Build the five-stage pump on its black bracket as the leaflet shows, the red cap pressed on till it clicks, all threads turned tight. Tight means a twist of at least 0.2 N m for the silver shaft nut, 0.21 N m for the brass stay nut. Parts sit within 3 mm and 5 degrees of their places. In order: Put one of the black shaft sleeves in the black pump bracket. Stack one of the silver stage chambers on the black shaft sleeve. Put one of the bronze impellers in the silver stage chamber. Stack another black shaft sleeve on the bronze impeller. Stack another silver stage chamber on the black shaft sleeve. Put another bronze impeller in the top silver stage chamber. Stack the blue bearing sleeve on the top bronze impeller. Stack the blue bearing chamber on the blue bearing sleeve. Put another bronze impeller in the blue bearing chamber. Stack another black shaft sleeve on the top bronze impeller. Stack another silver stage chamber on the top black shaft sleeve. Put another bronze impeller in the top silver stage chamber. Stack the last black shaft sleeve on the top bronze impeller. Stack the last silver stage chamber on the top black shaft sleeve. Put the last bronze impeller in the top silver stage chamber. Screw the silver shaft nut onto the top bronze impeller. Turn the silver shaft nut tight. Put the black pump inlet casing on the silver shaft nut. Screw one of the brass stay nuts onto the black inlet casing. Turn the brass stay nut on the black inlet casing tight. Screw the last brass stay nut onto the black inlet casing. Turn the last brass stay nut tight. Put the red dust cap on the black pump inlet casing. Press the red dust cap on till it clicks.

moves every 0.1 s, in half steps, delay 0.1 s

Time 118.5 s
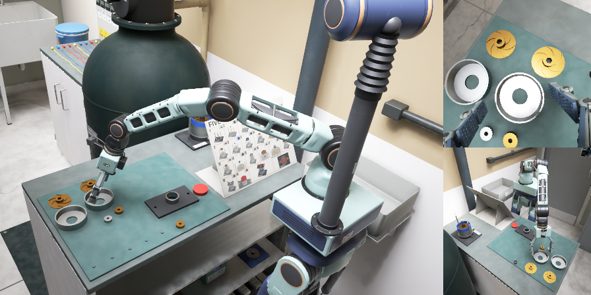C533 R410726513464593502505500600114e510621492

R498548500
R500534500
R500514500
hold
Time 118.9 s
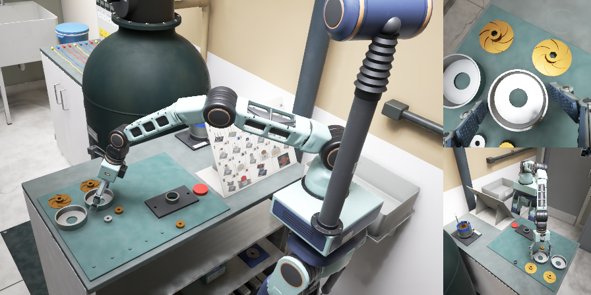C533 R409733513464593502505500600114e509626492

R500500500
R500500500500500500474
hold
hold
hold
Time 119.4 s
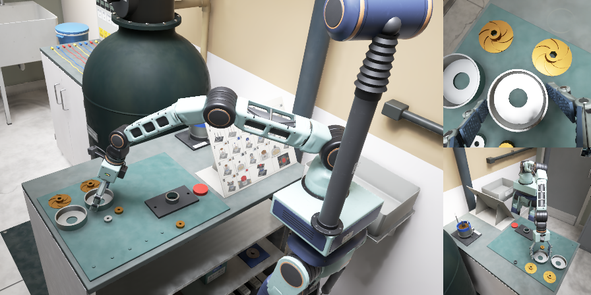C533 R409733513464593502505500600100e509626492

hold
hold
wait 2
R500476500
R504450504e511466491
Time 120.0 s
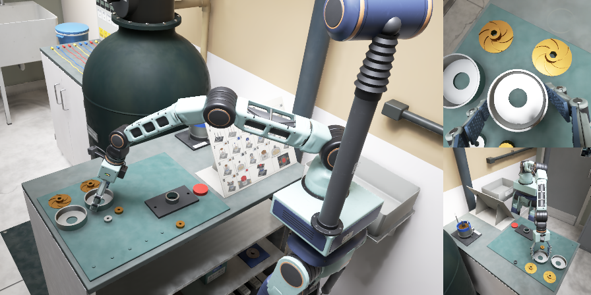C533 R410733513465594502505500600099e509625492

R516424523500508502500
R534418547500518500500
R546430570500526500500
R555448583500528500500
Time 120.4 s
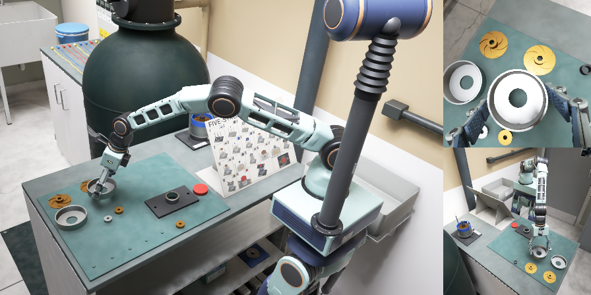C533 R414718520464593505514500599099e514611492

R559460585500530498500
R559462585500532498500
R559464583500532500500
R561462587502534500500
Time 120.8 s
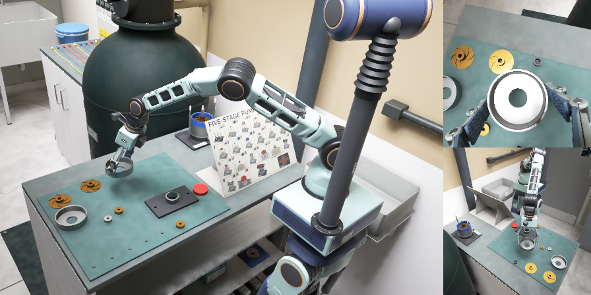C533 R427710539467593513537500593099e520601495

R559462585500534498500
R557464583500534498500e512482503
R561464585500536500500
R559462583500536500500
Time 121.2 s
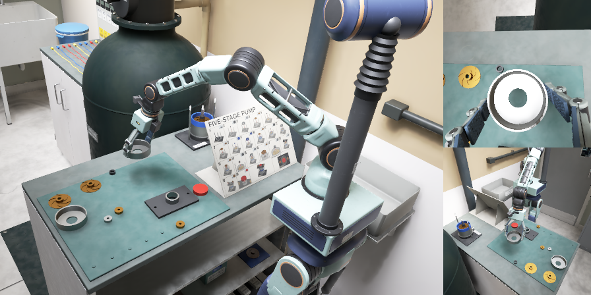C533 R440702558471593521560500580099e524596497

R561466585502536498500
R557466585502534500500
R559466583500534500500
R561466587500536500500
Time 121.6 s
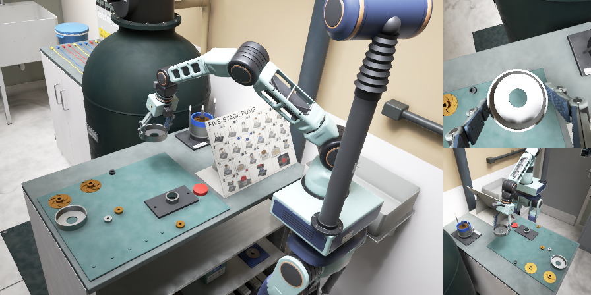C533 R453695577478593528580500560099e526594501

R559470585500534500500
R561470585502536500500e498510524
R561468587502536500500e496514526
R561470585502536500500
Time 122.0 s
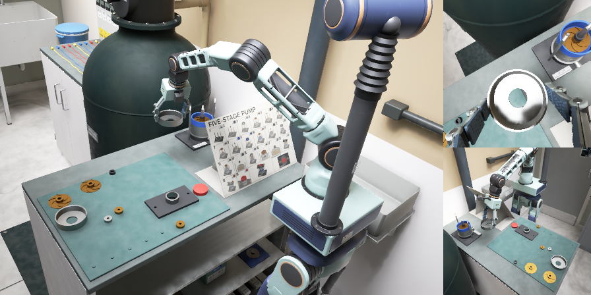C533 R467688597487593533593501537099e526596507

R563474588500534500500
R561478587500532500500
R561480587502530500500
R559484585502530500500
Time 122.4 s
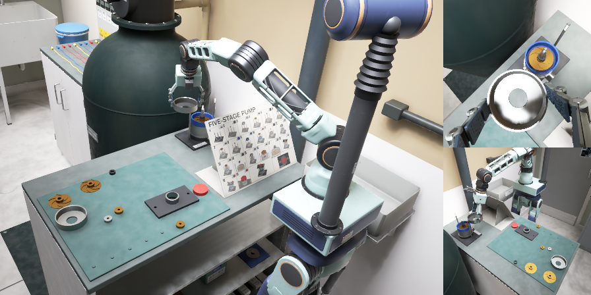C533 R480683616496594535599500511099e527601519

R561492587502530500500
R559502585500528500500
R543518562500518500500
R523528532
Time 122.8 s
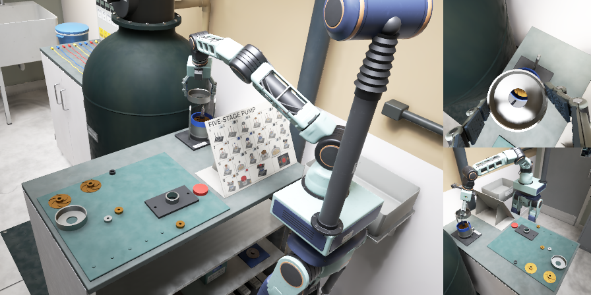C533 R493683635504594535599500490099e529609533

R507518509
hold
hold
R500496500
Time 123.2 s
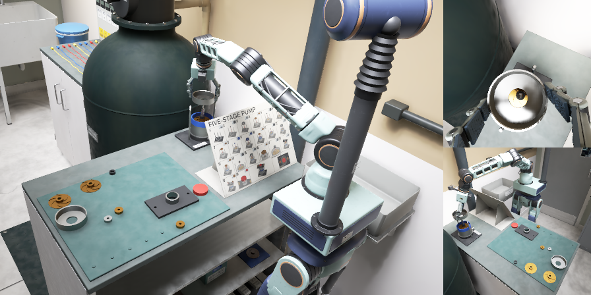C533 R495687638504594535599500489099e529610534

hold
R500502500
R500516498
R500534498
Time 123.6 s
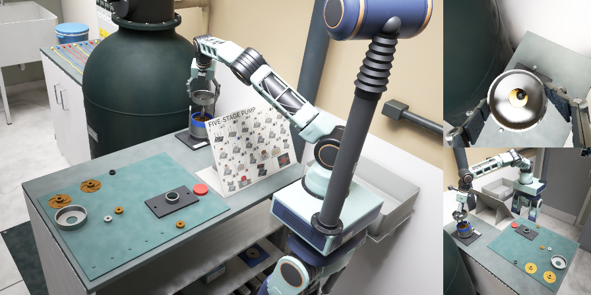C533 R495687638504594535599500489099e529611534

R498558498e484526497
R500572498
R502566500
R500548498
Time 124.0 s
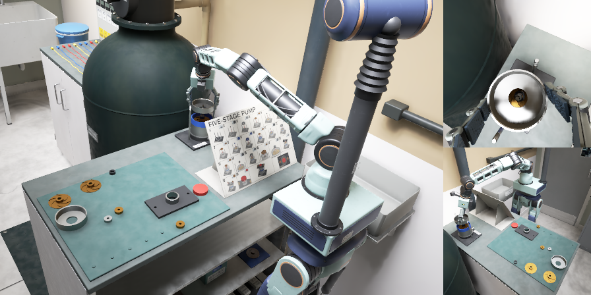C533 R495701638504594535599500489099e526617534

R500528498
R500516498
R500508500
R500504500
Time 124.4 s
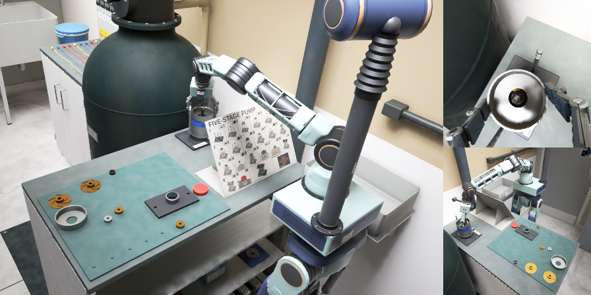C533 R495708638504593535599500489099e525619535

hold
hold
hold
R500500498500500500512
hold
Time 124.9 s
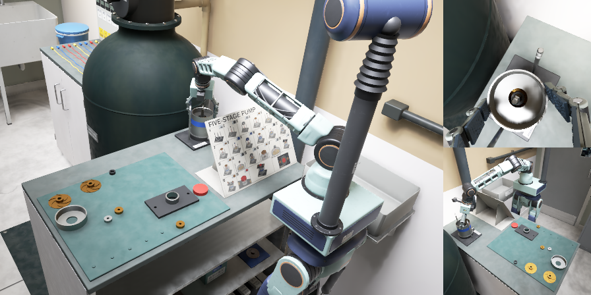C533 R495708638504593535599500489099e525619535

hold
hold
R500502500
hold
hold
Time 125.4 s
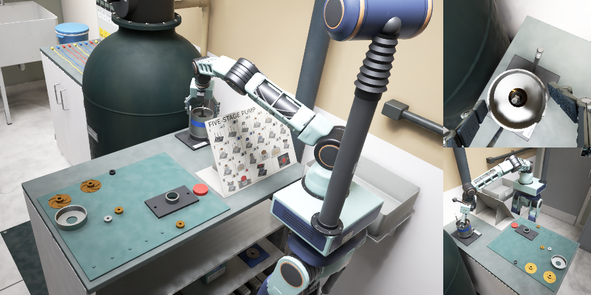C533 R495708637504593535599500489112e525619535

hold
R500476500
R500448500
R498420498
R495410494500498500500
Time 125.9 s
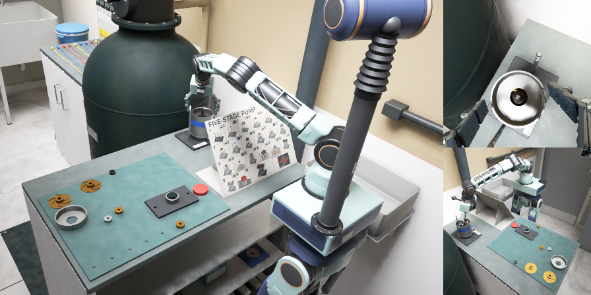C533 R495701637504593535599500489112e527614534

R480420478500486500500
R463440461500474500500
R450468446502468500500
R445484441502464498460e494468453
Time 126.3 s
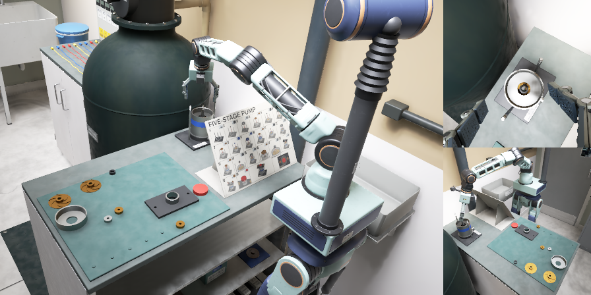C533 R489685631498593536600501503112e529604527

R447498439500464498460e495474459
R449506443500464500460e499476466
R452512446500464502460
R452516446500466500460
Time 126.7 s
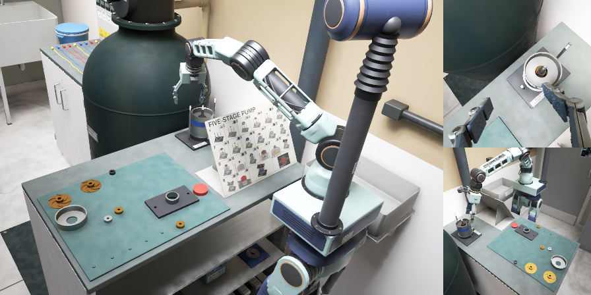C533 R477685618489593535595500531081e528599519

R454520446500464500470
R454524448500464500500
R456524450500464502500
R454526450500464502500
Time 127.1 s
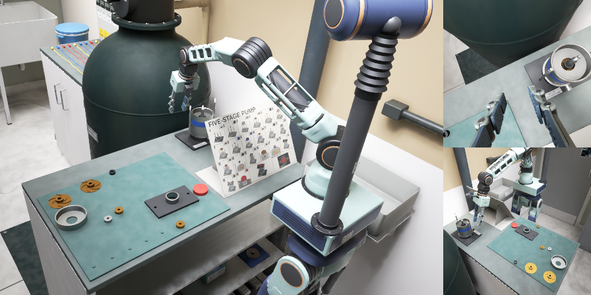C533 R467689606479593532583500555044e529596516

R456526450500464502500
R454526450500464502500
R456528450500464502500
R456530450500464502500
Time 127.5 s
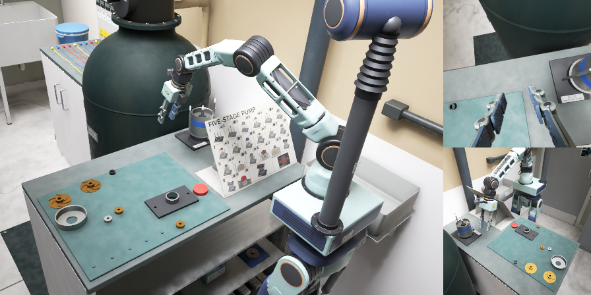C533 R457695595471592525565500576044e530595517

R454530450500464502500
R454530452500464502500
R456532450500464502500
R456532450500464502500
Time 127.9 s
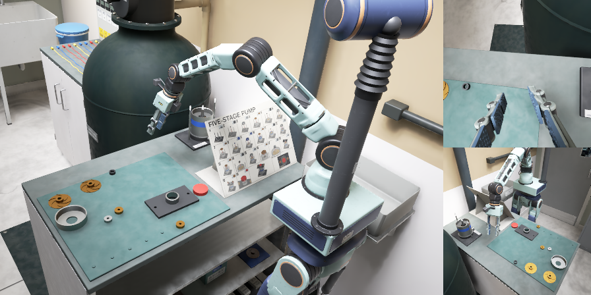C533 R447702584464592516541500591044e529598519

R454530450500464502500e485526507
R452534446500464502500e481530506
R449536443500464502500e483534511
R449536443500464502500
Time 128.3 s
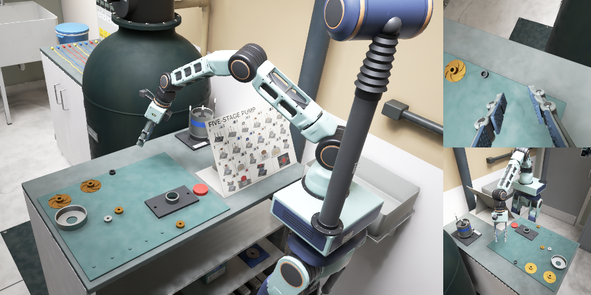C533 R437710572461592506515500599044e525605521

R449540441500464502500
R450544446500466502500
R462548457500476502500
R476546474500488502500
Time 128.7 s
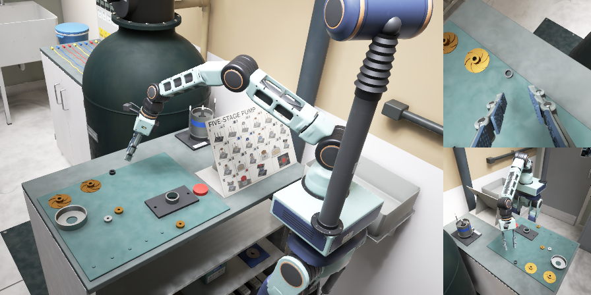C533 R426719560460592495489500599044e520616523

R489528487
hold
hold
hold
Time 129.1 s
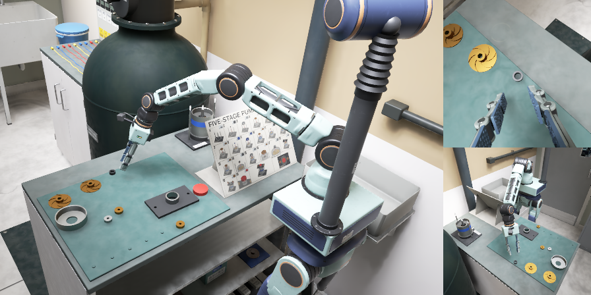C533 R423724557460591494485500599044e519619523

hold
B500503500
R500500500 B500509500
B500517500
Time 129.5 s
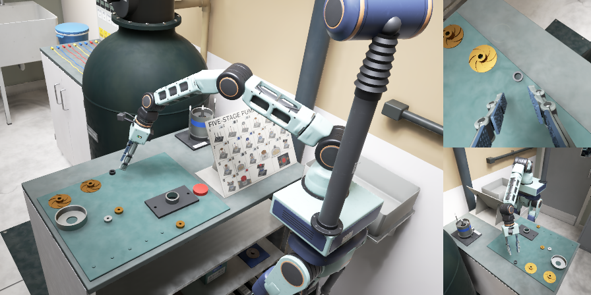C533 R422724556459591494486500599044e518618522

B500523501
B500527501
B500531501
B500533501
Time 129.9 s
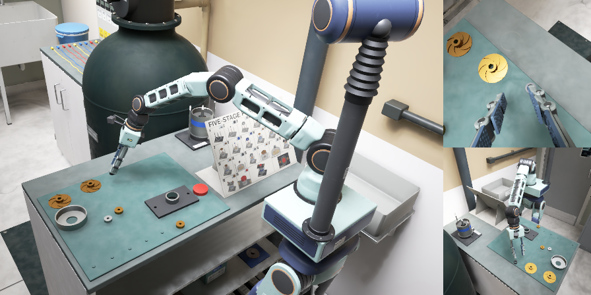C533 R413724548459591494485500599044e509619515

B500533501
B500532501
B500529501
B500525501
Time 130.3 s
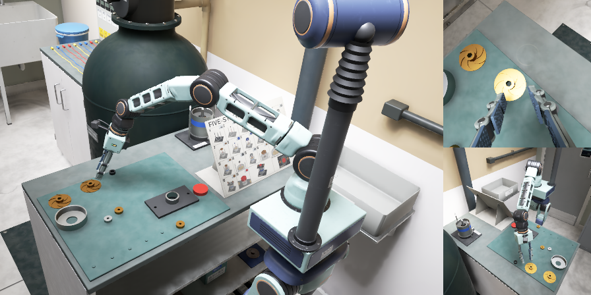C533 R402724538460591494485500599044e498619505

B500520500
B500514500
B500507500
hold
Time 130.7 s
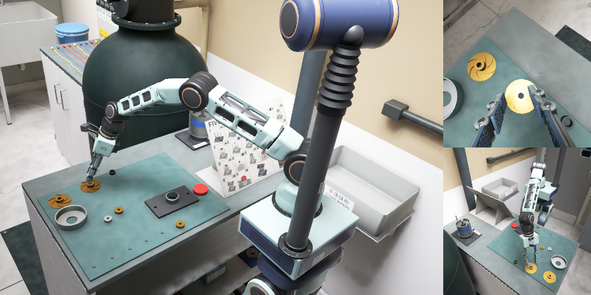C533 R397724534460591494485500599044e493619501

hold
R501522506 B500500500
R499544510502500500500
R499546508
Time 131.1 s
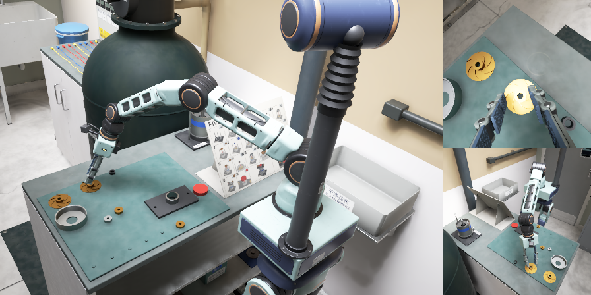C533 R397729535460591494485500599044e492622502

R500528502
R500512500
hold
hold
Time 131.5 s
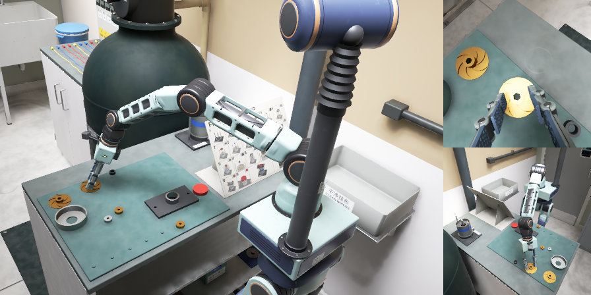C533 R397733536459591494485499599044e491624503

R500500500500500500469
hold
hold
hold
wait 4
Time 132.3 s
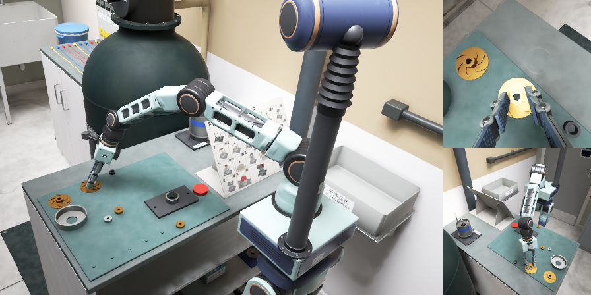C533 R397733536459591494485499599023e491624503

hold
hold
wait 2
R500478500
R504452502500502500500
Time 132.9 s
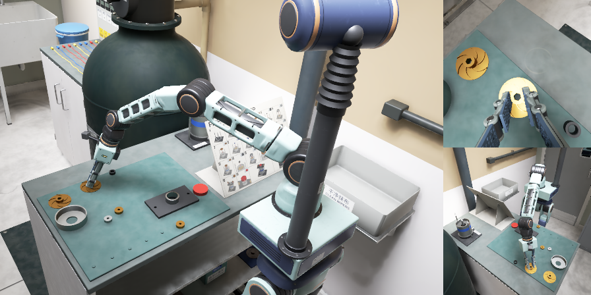C533 R397733536460591494485499599023e492623502

R519430516500506500500
R535424535500510500500
R552436553500514500500
R563450564500518500500
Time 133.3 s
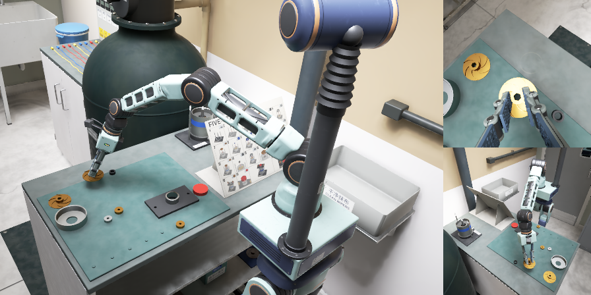C533 R402718541459591497491499600023e498610503

R568460568498518500500
R568464570498518498500
R570464572500520498500e531464509
R568464568500522500500e532464505
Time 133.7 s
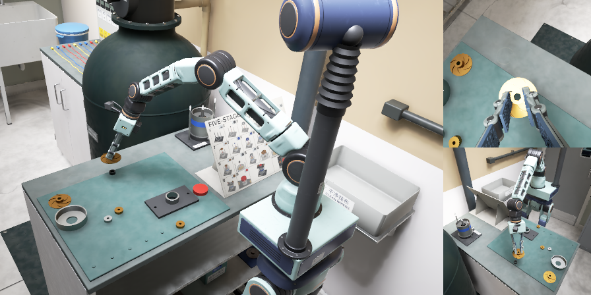C533 R417709556459591502505500600023e506600507

R568462568500522500500
R568464568500522498500
R570464570500522498500
R568466568500522500500
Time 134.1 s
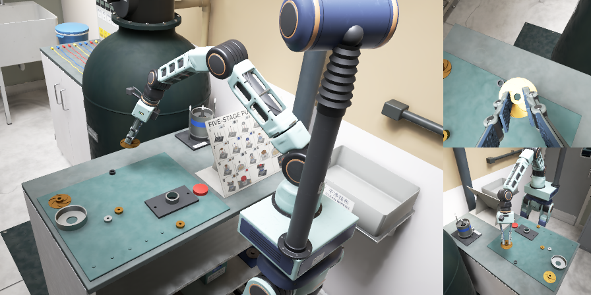C533 R432701572460591509522500598023e513594509

R568464570500522500500
R572466572500522500500
R570468570500522500500
R570468568500522500500
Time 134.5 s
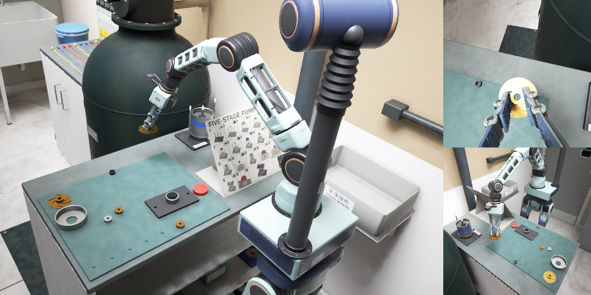C533 R448693588462591516538500592023e520590512

R568468570500522500500e515494509
R570468572500524498500
R570472572500524498500
R570474570502522500500
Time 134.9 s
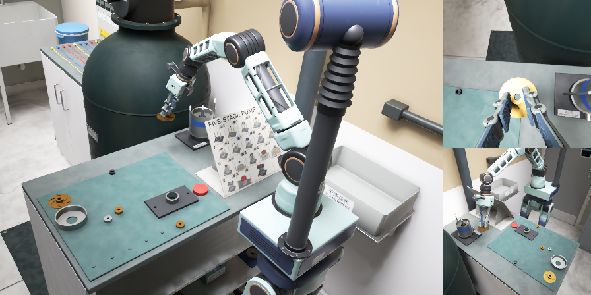C533 R463686603466591522554500584023e524589515

R574476575502522500500
R572480572500520500500
R572484574500520500500
R572490574502520500500
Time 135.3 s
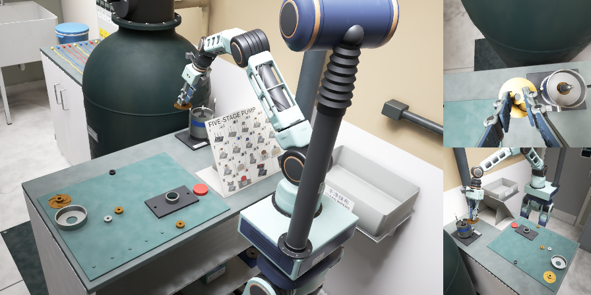C533 R479682619469591527567500575023e528592522

R572498572502518500500
R566510568502516500500
R544524548500510500500
R524530526
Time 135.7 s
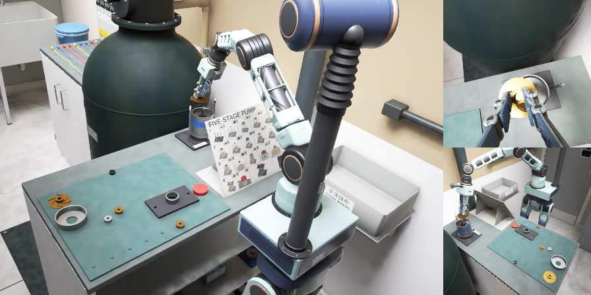C533 R495682635473591531576500565023e533599530

R507520509
R502506500
hold
hold
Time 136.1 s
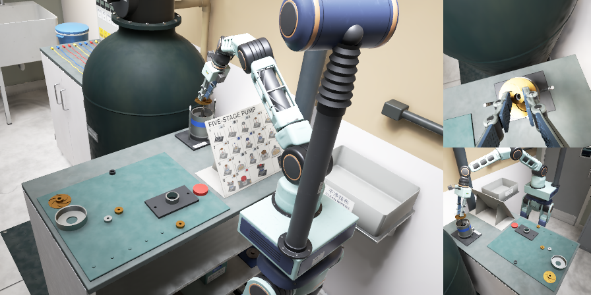C533 R496686637474591532576500565023e533600532

hold
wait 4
R498520500
R498538502
R498542502e490516505
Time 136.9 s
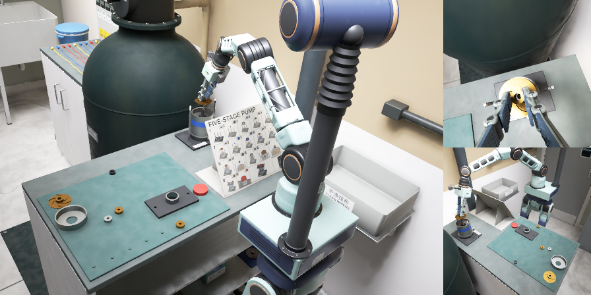C533 R496689637474591531576500565023e533602532

R500534500
R500524500502502500500
R500516500
R500516498500500500500
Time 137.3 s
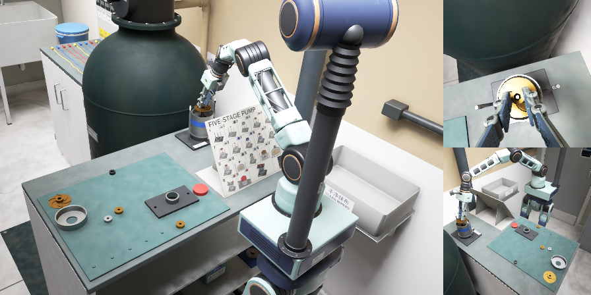C533 R496696637474591532577499564023e531603533

R500520500
R500530500
R500536500
R500528500
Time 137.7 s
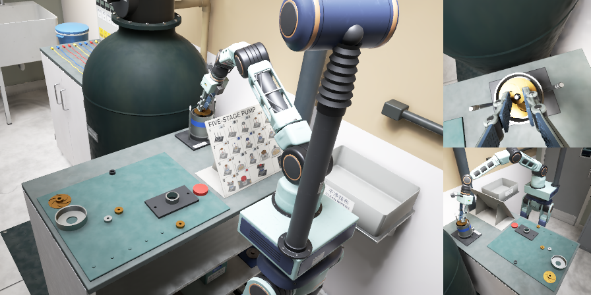C533 R496702637474591532577499564023e531606535

R500518500
R500508500
hold
hold
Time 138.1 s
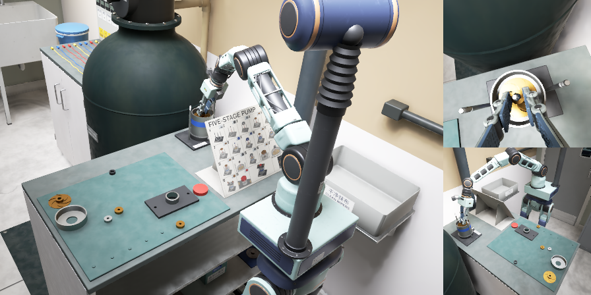C533 R496705637474591532577499564023e531607535

R500500500500500500515
hold
hold
hold
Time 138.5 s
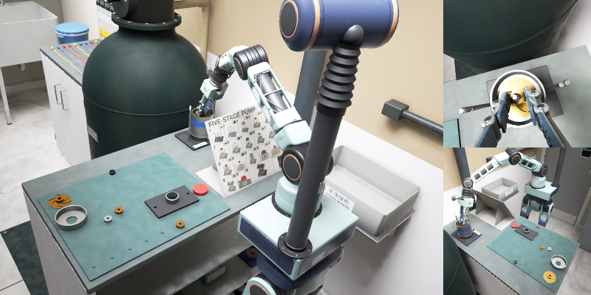C533 R496705637474591532577499564038e531607535

hold
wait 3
R500478500
R500452500
R498426498
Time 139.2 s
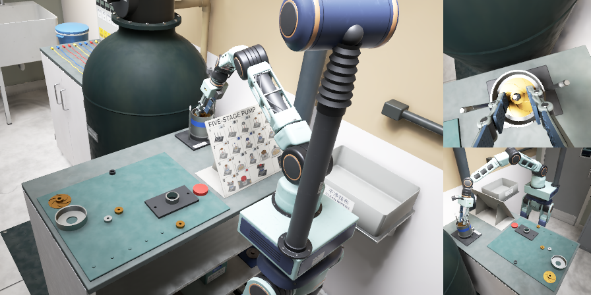C533 R496702637474591532577499564038e531605534

R493414491
R475424468498496500500
R451448442498494500500
R436476428498494498500
